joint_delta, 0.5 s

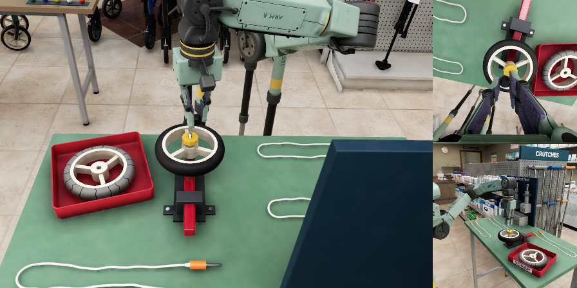R joints -18 119 71 99 57 103 -90, 562 -283 167, -1 1 -100, 0 -100 -1, 17. Torso joints 566. Camera 1174 -445 670, -69 24 -68, 28 96 6

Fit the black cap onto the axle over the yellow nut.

R518490524501519479496483
